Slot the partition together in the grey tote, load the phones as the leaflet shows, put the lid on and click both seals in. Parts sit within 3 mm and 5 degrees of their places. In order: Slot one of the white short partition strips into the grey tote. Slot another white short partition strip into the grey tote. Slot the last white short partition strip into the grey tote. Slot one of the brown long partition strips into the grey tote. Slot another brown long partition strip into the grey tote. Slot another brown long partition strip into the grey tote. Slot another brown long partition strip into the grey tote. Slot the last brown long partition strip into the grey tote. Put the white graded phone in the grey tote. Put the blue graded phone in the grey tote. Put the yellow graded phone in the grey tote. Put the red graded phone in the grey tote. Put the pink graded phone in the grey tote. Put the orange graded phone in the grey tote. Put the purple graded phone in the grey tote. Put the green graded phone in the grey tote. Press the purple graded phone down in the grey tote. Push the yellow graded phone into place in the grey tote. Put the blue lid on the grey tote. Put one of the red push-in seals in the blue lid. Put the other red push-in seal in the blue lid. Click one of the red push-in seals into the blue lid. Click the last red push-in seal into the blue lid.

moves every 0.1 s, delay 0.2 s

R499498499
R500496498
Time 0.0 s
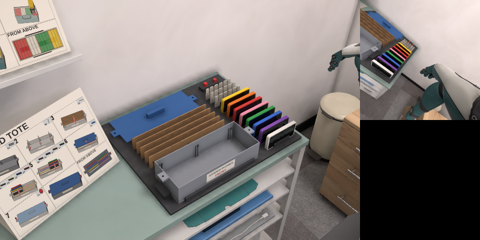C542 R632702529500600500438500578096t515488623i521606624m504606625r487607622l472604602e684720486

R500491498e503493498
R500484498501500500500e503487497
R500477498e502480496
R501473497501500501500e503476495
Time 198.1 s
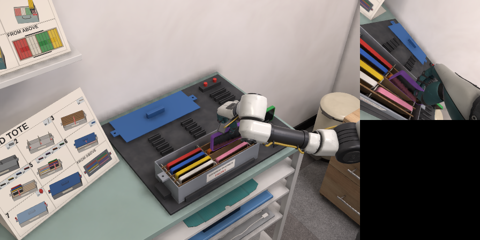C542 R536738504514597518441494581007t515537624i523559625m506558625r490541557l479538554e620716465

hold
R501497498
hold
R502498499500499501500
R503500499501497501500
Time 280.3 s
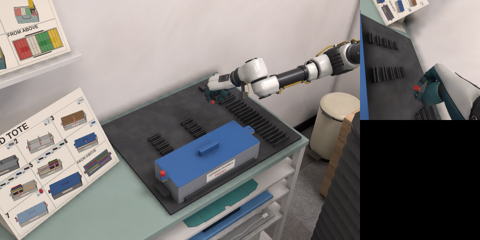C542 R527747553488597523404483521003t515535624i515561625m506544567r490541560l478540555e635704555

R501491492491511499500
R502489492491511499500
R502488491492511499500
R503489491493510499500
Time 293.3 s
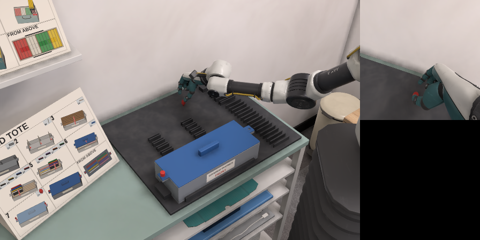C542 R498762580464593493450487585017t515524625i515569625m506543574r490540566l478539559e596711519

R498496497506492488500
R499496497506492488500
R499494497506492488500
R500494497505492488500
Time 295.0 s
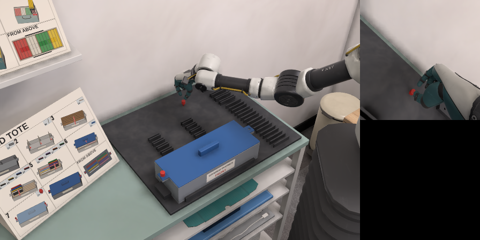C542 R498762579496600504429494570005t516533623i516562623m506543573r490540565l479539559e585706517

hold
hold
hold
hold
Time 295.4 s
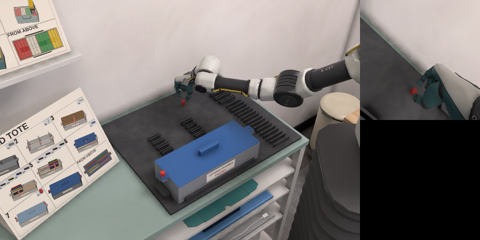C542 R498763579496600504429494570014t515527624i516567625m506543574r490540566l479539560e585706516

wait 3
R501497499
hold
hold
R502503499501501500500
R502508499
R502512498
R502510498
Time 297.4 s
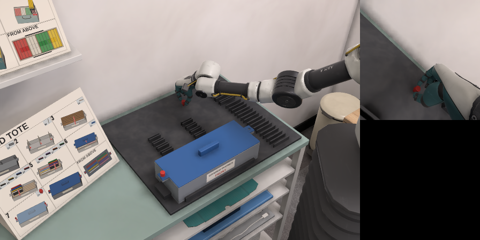C542 R499768579496600505430494571007t515532625i516564625m506543574r490540566l479539560e583706515

Rt504531486i506472486r500500497l501500497
Ri505472487m500500497
Rt503526489i505475489m500500497r500500497l501501497
Rt502523490i504477490m500500497r500500497
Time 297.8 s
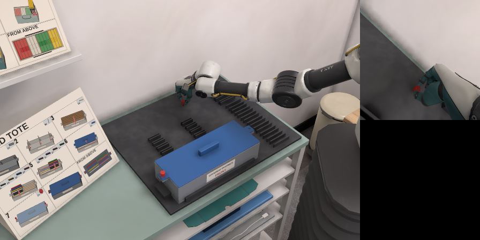C542 R499768579496600505430494571002t515535624i516560625m506544572r490540564l479539558e583705515

Rt502521492i504479492m500500497l500500498
Rt502517494i502483494m500500497r500500497l500500498
Rt504514495i498485494m500500497l500500498
Rt505509497i498490496m500500497r500501497l500501498
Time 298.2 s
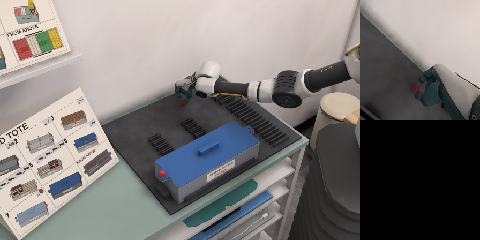C542 R499768579496600505430494571000t514536624i521560625m506544569r490540561l479540555e583705515

R501492499t505504499i499496498m500500497l500501498
R501482499t503504499i499496499m500501498r500501499l500501499
R501474499t502507498i501493498m500501500r500502499
R501473498t501512496i502488496m500501500
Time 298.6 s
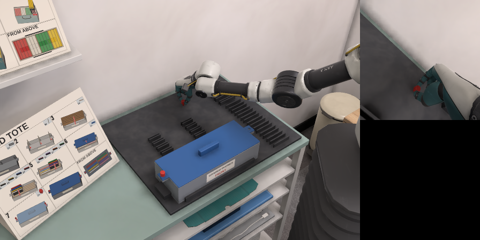C542 R499767579496600505430494571003t516535624i515561625m507544565r490541558l478541552e584706515

R501478499t501514495i503486495
R501487499m500500499r500501499l500501499
Rt501516495i503484495
Rt501517494i502482494m500500499
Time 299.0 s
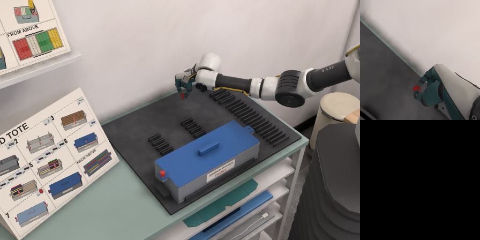C542 R499759579496600505430494571003t517535624i516561625m507545564r490543557l478541552e586706517

Rt501518494i502482493
R501496498t501516494i502483493
R504488497500502500500t501514495i502486495
R508480497500505500500t501513496i502487496
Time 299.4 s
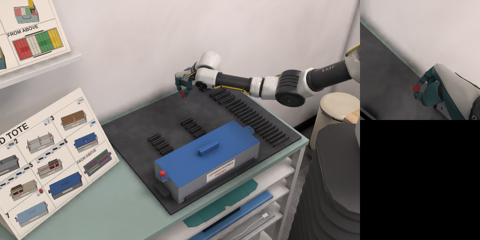C542 R499758579496600505430494571002t516535624i516560625m507545563r490543556l478542551e587706517

R510477496500506500500i501487496
R509480496500505500500
R506487497500503500500t500512496i501488496
Rt501510497i502490497
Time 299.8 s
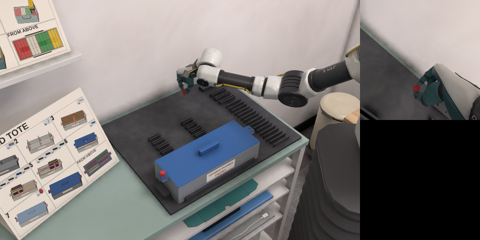C542 R501753578496600505433494574003t516535624i516560625m507545563r490543556l478542551e590708518

Rt500509497i501491497
Rt500508497i501492497
Rt500508498
R504492497500502500500t501509497i502491497
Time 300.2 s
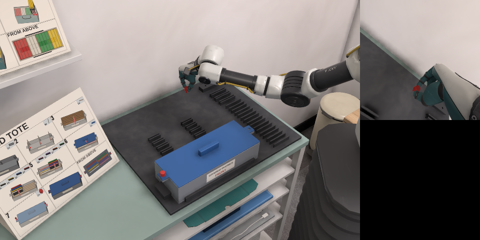C542 R502750578496600505435494576003t516535624i516561625m507545563r490543556l478542551e591708519

R510481494499505500500t501514496i502486496
R515474493500507500500t502519493i503482493
R517473494501507500500t502520493i503481493
R515480496501505500500t502518494i503482494
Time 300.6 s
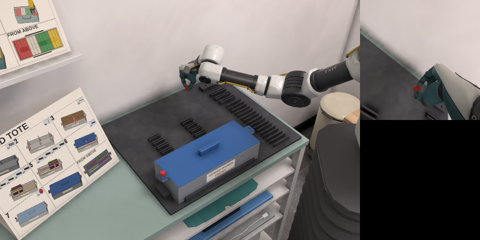C542 R503748577496600504437494578003t515535624i516560625m507545563r490543556l478542551e592708519

Rt502516494i503484494
R503496498t501514495i502486495
Rt501511497i502489496
Rt500509497i501491497
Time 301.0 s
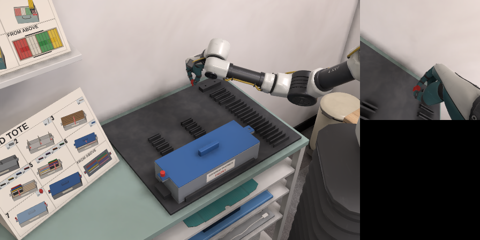C542 R508740576496600506443493582002t516536624i516560625m507545563r490543556l478542551e597709521

Rt500508498
Ri501492498
B498499503
B492495511
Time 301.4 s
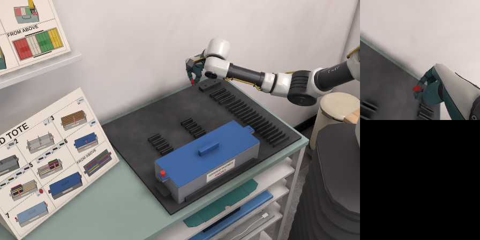C542 R508740576497600505443494582003t515535624i516561625m507545563r490543556l478542551e597709521

Rt501507498i501492498 B484490524
Rt501505498i501494498m500500501l501499501 B476485536
Rt501504499i501496499m500500502r500499502l501499502 B469481546
Rt500503499m500499503r500499503l501499503 B464478553
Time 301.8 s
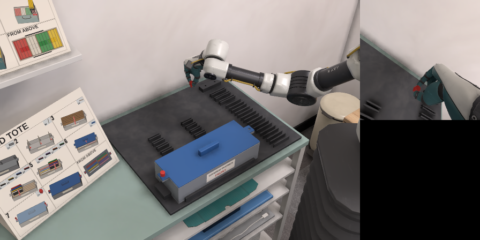C542 R506741573497600505440494580003t515535624i515561626m507545563r490543556l478542551e598709522

Rt500505499i501495499m500499504r500499503 B461475558
Rt500509497i501491497m500500501r500500501l500500501 B461475559
Rm500501499r499500498l500500499 B462476557
Rt501508498i501492498m500501498 B466478551
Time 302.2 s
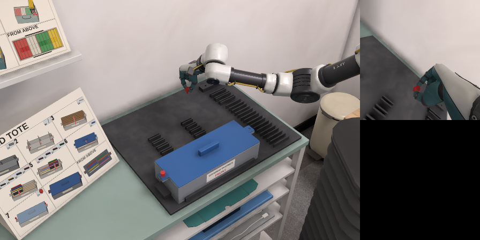C542 R502740563495600505429494570004t515534624i516561626m507544566r490542559l479541554e599709525

Rt501509498i501491498m500500498l500501498 B472482542
Rt502513496i502488496r500501499 B478486532
Rt502511497i502489496m500500498r500501499 B486492520
Rt501507498i501493498r500501499
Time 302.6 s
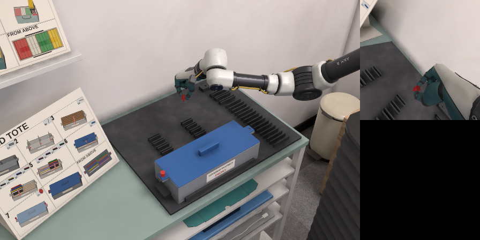C542 R499740551495600504419493559003t515535624i516561626m507545565r490542558l478541552e600709528

Rt500505499i500495499m499500500
Rt500504499i500496499m500500502r500499501l501499501
Rt500503499i501496499m500500503r500499502l501499502
Ri500497499m500499504r500499503l501499503
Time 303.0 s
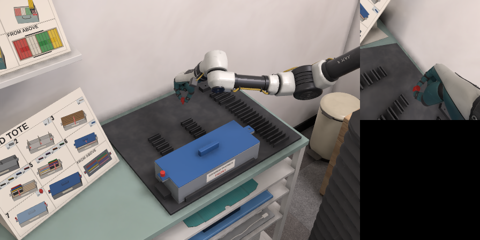C542 R498740548495600504417493556003t515535624i515561626m507545563r490543557l478542552e600710528

Rt500503499m500499504r500499503
Rt500502499i500498499m500500504r500499503l500499503
Rt500503499i500497499m500500503r500499503
Rt501505499i501495499
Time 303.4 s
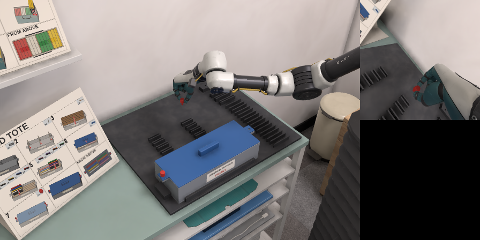C542 R498741548495600504417494556004t515534624i515561626m507543567r490542560l479541554e600709529

Rt501509498i501491498m500500499r500500499l501500500
Rt501514496i502486495m500500497r500501497l501501498
R504499498t501513496
R511501492501500500500t501509497i502491497m500500497r500501497l500501498
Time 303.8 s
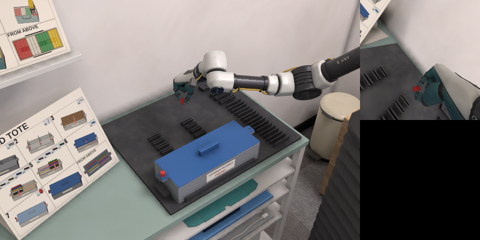C542 R498740548495600504417494556003t515535624i515561626m507544569r490541562l479540556e600709529

R519504486502500499500t501507498i501494498m500500497r500501497l500500498
R527507481l500500498
R531507479502499498500m500501499
R533506479t501508498i501492498m500501499l500501499
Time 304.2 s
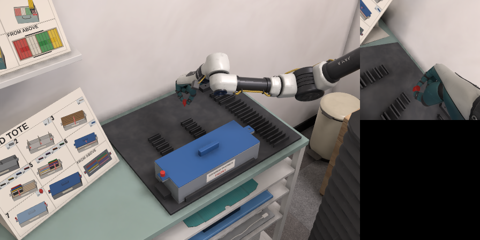C542 R501741546495600505417493556003t515534624i516560625m507544566r490542559l478541554e603711529

R533505479501500499500t501509497i502491497
R533504480m500501499r500501499l500501499
R532503482500501499500i501491498m500500499
R528502485t501510497i501491497
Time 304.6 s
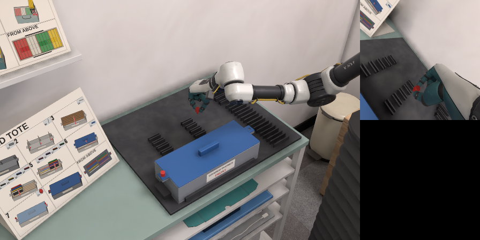C542 R513744538496600507417493555003t515535624i516561625m507545564r490542557l478541552e614717528

R521501489t501513496i501487496
R511499494t501511497i502488496
Rt501510497i501490497
R501499499i501491497
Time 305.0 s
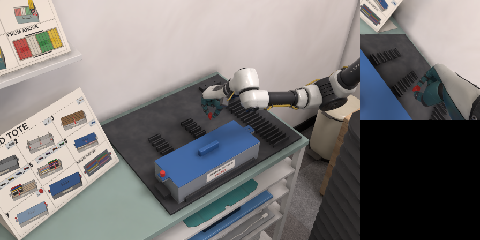C542 R524746532497600507418494556003t515535624i516560625m507545563r490543556l478542551e623720528

Rt501508498i501492498
Rt501507498i501493498
R508498496
R518498491500501500500t501505499i501495498m500500501r500499501l501499501
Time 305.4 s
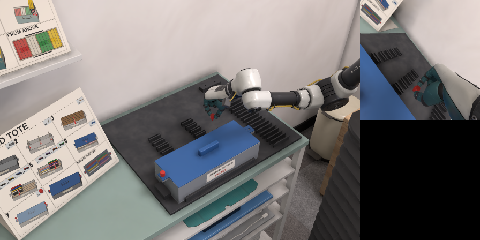C542 R525746532497600507417494556003t515535624i516560625m507545563r490543556l478542551e624721528

R530498487500502500500m499500502r500499502
R536497485500503500500m499499503l501499502
R539496485499503501500t500508498i501493498r500499502
R540495486498503501500t501512496i502489496m501500500r499500500
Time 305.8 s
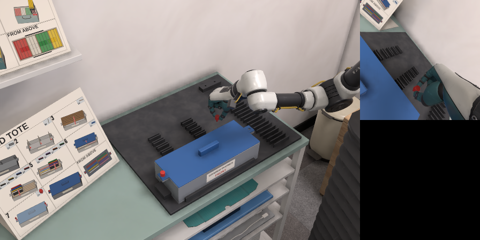C542 R531746530497600507418494557004t515534624i516561625m507545564r490542557l478541552e628722527

R540493488498503501500t501513496i502487496m500501498r499501498l500501499
R539491490498504500500l500501498
R534490492499504500500t501514495i502486495m500501498r500501498
R527489494499503501500t501513496i502487496
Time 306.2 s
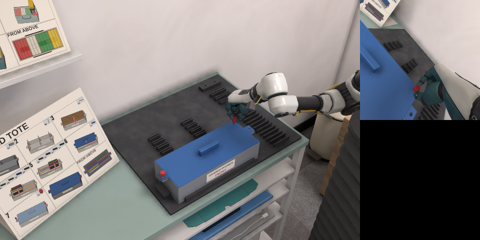C542 R546744525496600505421494561003t515535624i516560625m507544565r490542558l479541553e641724527

R517492496t501512496i501489496
R508495498500501500500t501511497i501489497r500500499
Rt501510497i501490497
R499499498t501509497i501491497
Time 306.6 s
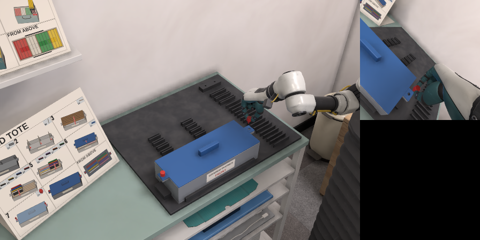C542 R557741523495600504423494564003t515535624i516560625m507545563r490543556l478542551e650724526

Rt501507498i501493498
Rt501505499i501494499r500500501
Rm500499501l500500501
Ri501495499m500499502r500499502
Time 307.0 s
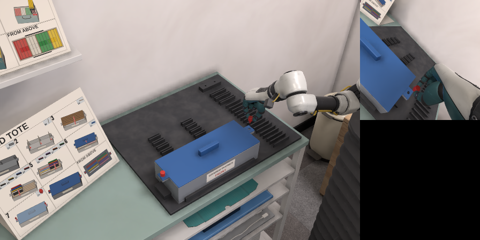C542 R557741523495600504424494564003t515535624i516560625m507545563r490543556l478542551e650724525

R499500498t500504499i500496499m500499503r500499502l501499502
R498500498t500503499i500497499m500500504r500499503l501499502
Rm500500504r500499503l501499503
Rt500502499i500498499m499500504r500499503
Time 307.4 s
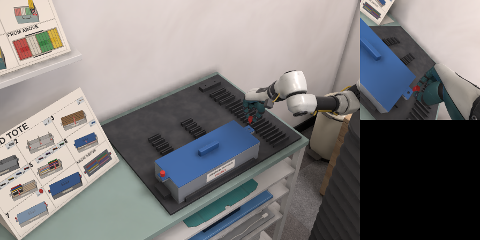C542 R557741522495600504424494564004t515534625i516561626m507544565r490542558l478541552e650724525

Rr500499503l500499502
Rm500500502l500499502
R500500498t501505499i501496499
R500505498t501509498i502491498m500500499r500501499l501500500
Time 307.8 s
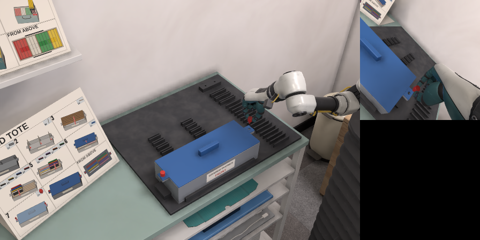C542 R557741522495600504424494564004t515534624i515561625m506544570r490540562l479540556e650725525

R500509498t501513496i502487496m500500497r500500497l501501498
R500511498t501512497i502488496r500500497
R499509498t501509497i501491497m500500497r500500497l500500498
Rt501507498i501493498m500500497r500501497l500500498
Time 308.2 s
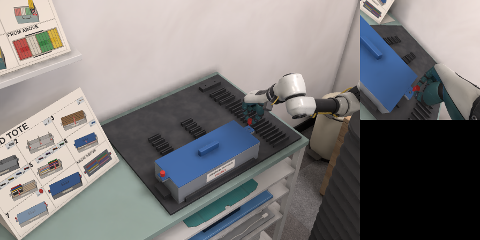C542 R557743522495600504424494564002t515535624i516560626m506544568r490541561l479540555e651725524

R500502499t500505499i500495499r500501498l500501498
Rt500504499i500496499m499500500r500501500l500501500
Ri500497499m500500502r500500502l500500501
Rt500503499m500500503r500500503l500499502
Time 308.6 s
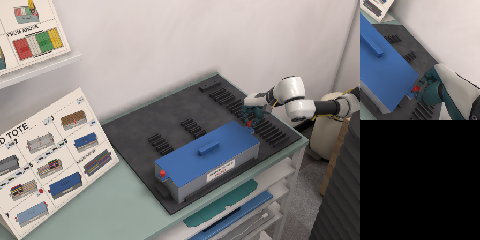C542 R557746522495600504424494564003t515534625i516561626m507544565r490541558l479541553e652725523

R500499499500499499500i500498499m500500504r500499503l500499502
R500499499499499499500t500502499r500499503l501499502
R500500500498500498500m500500503l501500502
R500502500t501506499i501494499m500500501
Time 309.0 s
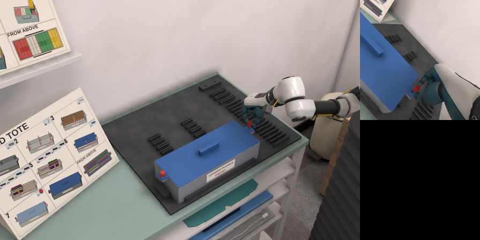C542 R557746522496600504423494564004t515534624i515561625m506544569r490541561l478540555e652725523

R500505500499500499500t501510497i502490497m500500499r500501498l500501499
R501507499t502515496i503485495m500500497r500500497l500500498
R501508499t501513496i502487495m500500497l500500498
R500509499t501510497i501490497m500500497r500500497l500500498
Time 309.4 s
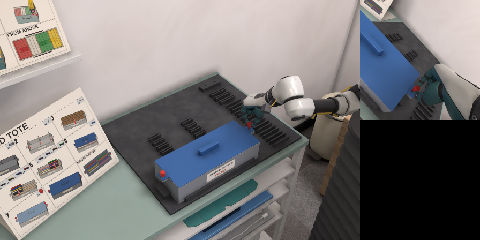C542 R557747522497600502423497564003t515535624i516560625m506544570r490541562l479540556e652724525

R499507499t501507498i501493498m500500497l500501498
Rt501506498i501494498m500500497
R500500499t500505499i500496499m500500499r499501499
Rt501504499m500500501r499501501l500500501
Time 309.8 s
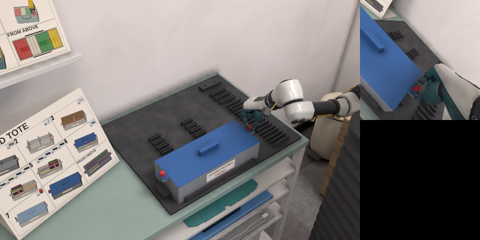C542 R557751522497600502423497564003t515535624i516560625m506544566r491541559l479541553e653724525

Rt501506499i501494499m500500502
Rt501505499i501496499m500500501
Rt500501500i500499500m500500499r500500499l500500499
Rt500499500i500501500
Rt500496500i500504500
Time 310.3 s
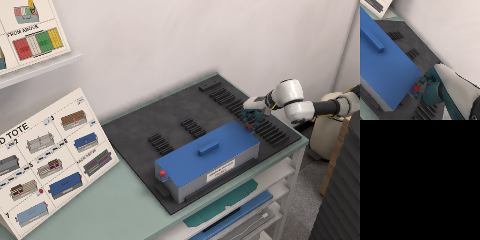C542 R557750522497600502423497564003t515534625i516561626m507544566r490542559l478541554e653724525

Rt500493500i500506500
Rt500492500i499507500m500500502r500500502l500500502
Ri499503500l500500503
Rt500498500m500500507r500499506l501498505
Rl501499504
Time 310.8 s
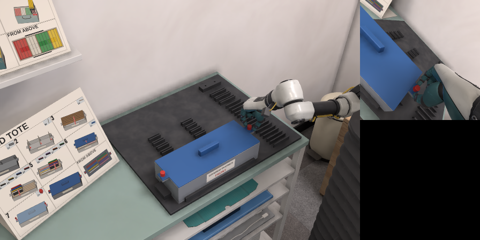C542 R558751522497600502423497564013t515528625i516567626m507544566r490541559l478541553e653724525

Rt500501500m500500505r500499505l501499503
R499497499r500500502
R499492499m500500502l500500501
R499487499500500499500r500500501
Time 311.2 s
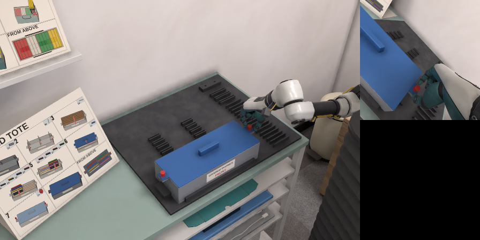C542 R558751522497600502423497564015t515526625i515567626m507544572r490540565l479539558e653724525

R500484499499500498500
R499486499498500497500
R499491499
hold
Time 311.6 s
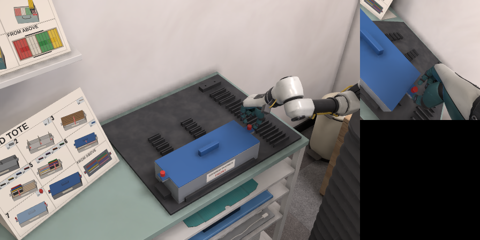C542 R557747523498600501423498564015t515526625i515567626m507544574r490540566l478539559e651724526

R500498498
hold
hold
R500499499t506503500i500503500m499500502
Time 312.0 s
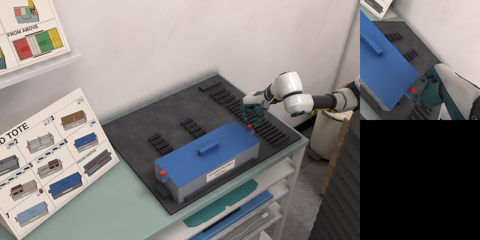C542 R557745523500600500423500564015t515526625i515567626m507544574r490540566l478539559e649723528

Rt531517496i499527499m499500516r500498506l501499502
Rt548536483i503553490m497531546r498510535l499501519
Rt544552467i506562478m496584542r494553553l491525542
Rt517558457i509545475m499604511r493597529l482569534
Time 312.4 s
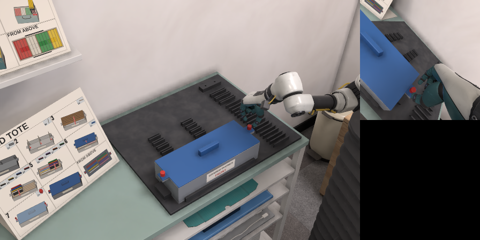C542 R557745522500600500423500564014t535534624i515583626m506543585r490539570l479539561e649723528

Rt494545464i509525481m501575485r494593495l482581504
Rt488524481i506508493r499546485l488551490
Rt492507495i501497504m501508493r500511492l497516490
Rt498492506i494476519m499480512r501490507
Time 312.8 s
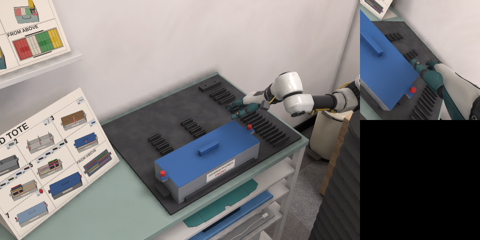C542 R557745522500600500423500564032t567594581i523638602m504643613r483626613l462600602e649723528

Rt493478513i490444527m499426514r502452516l503477512
Rt482464512i492425520m501400480r506413493l512438504
Rt469456500i498433506m503425456r507418456l517427476
Rt472465493i502459497m502468459r504453450l513450457
